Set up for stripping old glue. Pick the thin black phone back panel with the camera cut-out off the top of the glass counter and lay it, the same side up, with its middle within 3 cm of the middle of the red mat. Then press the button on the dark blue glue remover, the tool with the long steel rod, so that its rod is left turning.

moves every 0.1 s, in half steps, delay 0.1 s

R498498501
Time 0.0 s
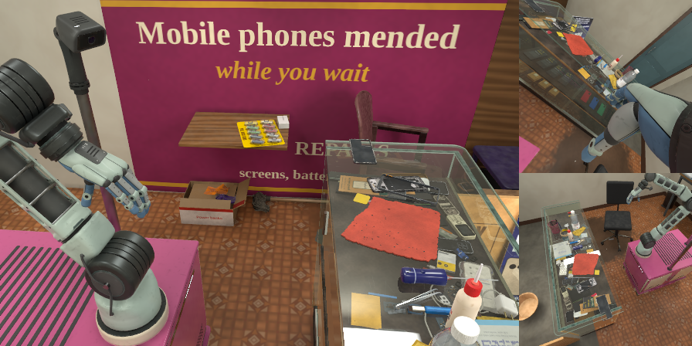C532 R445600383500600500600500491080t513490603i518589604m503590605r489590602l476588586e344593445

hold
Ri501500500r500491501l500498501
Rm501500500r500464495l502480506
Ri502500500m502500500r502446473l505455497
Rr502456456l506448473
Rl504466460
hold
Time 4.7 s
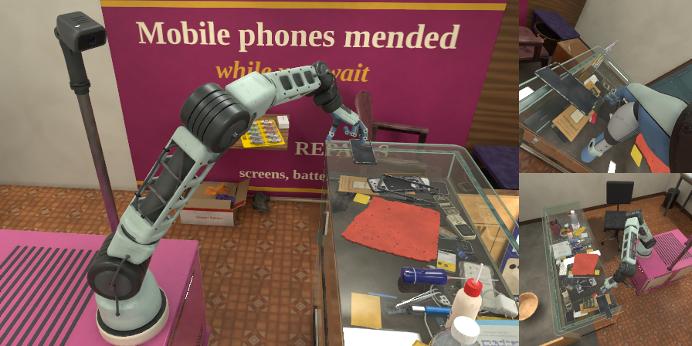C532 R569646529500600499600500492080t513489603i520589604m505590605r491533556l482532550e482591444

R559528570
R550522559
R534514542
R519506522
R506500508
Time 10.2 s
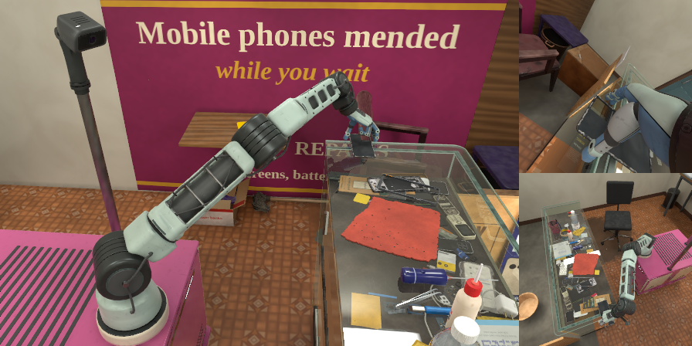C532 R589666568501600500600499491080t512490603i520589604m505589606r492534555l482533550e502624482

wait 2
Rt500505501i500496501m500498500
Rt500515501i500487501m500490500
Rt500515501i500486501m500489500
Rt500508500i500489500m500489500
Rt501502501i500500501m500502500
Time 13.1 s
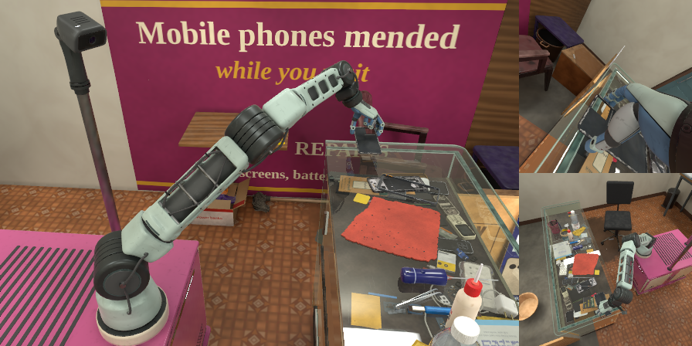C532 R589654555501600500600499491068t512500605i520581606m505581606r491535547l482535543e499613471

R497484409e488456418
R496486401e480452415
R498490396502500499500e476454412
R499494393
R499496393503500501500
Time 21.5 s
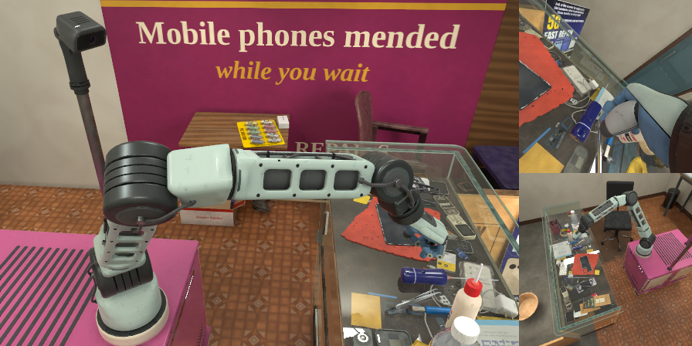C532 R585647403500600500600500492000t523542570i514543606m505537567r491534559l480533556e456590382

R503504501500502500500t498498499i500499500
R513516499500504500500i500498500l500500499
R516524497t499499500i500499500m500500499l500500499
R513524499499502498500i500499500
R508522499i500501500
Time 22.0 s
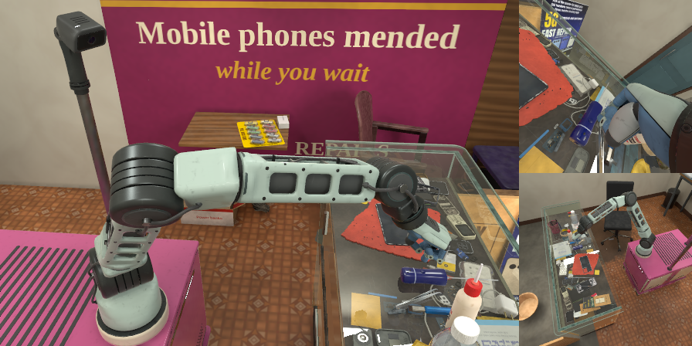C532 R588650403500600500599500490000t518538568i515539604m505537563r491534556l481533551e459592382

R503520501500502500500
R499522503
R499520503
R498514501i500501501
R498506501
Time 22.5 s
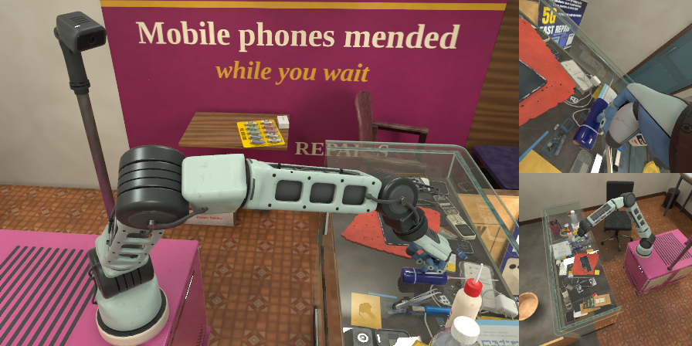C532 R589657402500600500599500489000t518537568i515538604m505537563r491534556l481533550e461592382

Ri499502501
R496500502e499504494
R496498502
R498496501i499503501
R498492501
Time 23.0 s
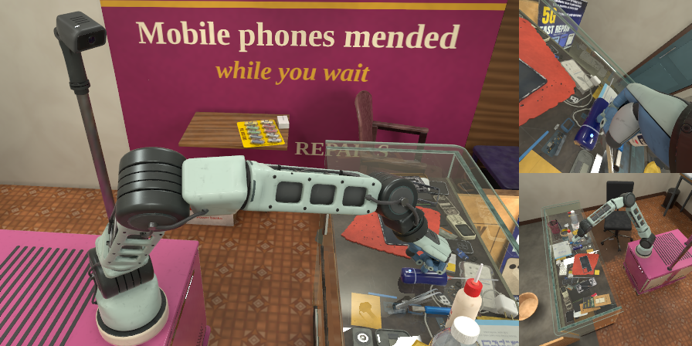C532 R589657402500600500599500489000t518537568i515538604m505537563r491534556l481533550e461593382

R498492501i499504501
R498494501
R498492501i499500500
R496490502i500501500
R497490503
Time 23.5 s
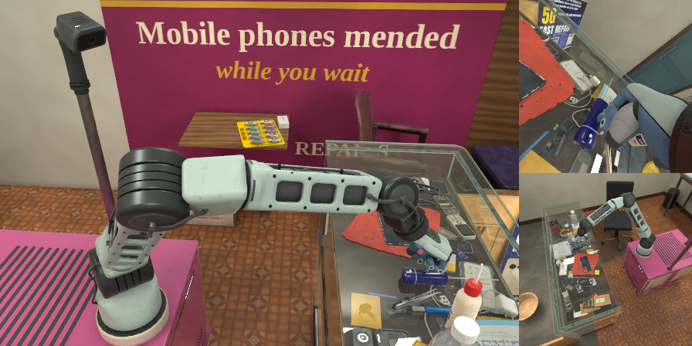C532 R589656402500600500599500488000t518537568i514540604m505537563r491534556l481533550e461593382

R499488503i500501500
R499484503
R496474502i500501501
R495460502
R481448506
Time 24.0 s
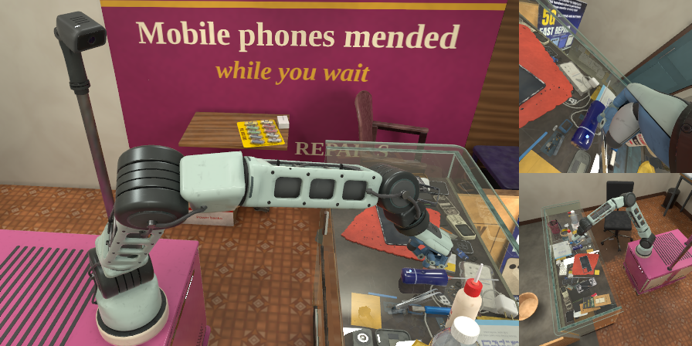C532 R589652402500600500599500489000t517537568i515539604m505537563r491534556l481533550e460592382

R462442513e459476512
R447442515e449472514
R446444515e446472517
R454452514
R467466510
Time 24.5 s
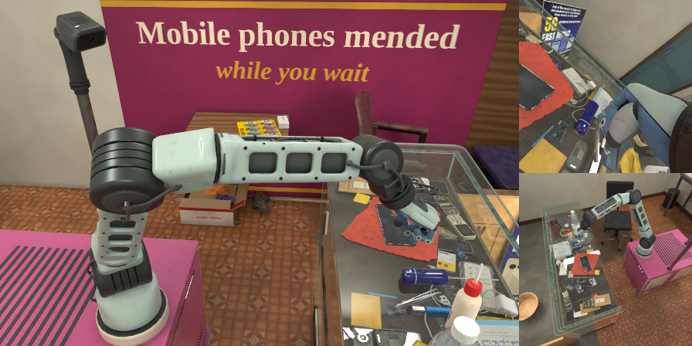C532 R579638405500600500599500489000t518537568i515540604m505537563r491534556l481533550e449586386

R479478507
hold
hold
hold
hold
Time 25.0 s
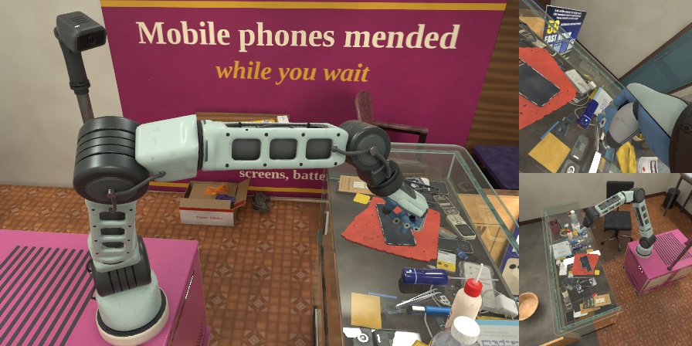C532 R574633406500600500599500488000t518537568i515540604m505537563r491534556l481533550e445583388

hold
R497496499
hold
hold
hold
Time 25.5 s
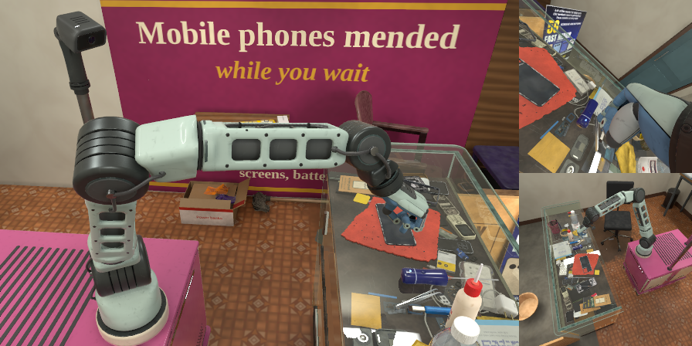C532 R574633406500600500599500489000t518537568i515540604m505537563r491534556l481533550e445583388

hold
hold
hold
hold
hold
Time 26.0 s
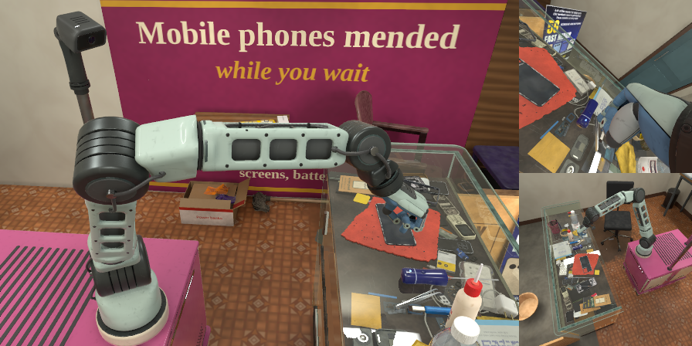C532 R574633406500600500599500489000t518537568i515540604m505537563r491534556l481533550e445583388

hold
hold
hold
hold
hold
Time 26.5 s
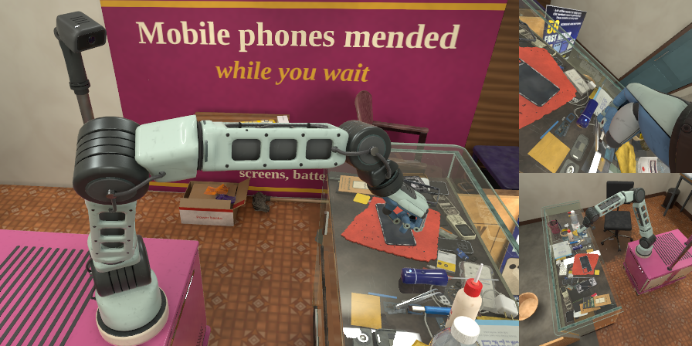C532 R574633406500600500599500488000t518537568i515540604m505537563r491534556l481533550e445583388

hold
hold
hold
hold
hold
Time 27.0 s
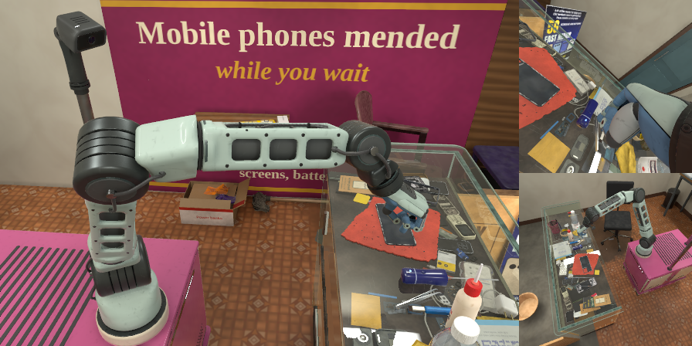C532 R574633406500600500599500489000t518537568i515540604m505537563r491534556l481533550e445583388

done
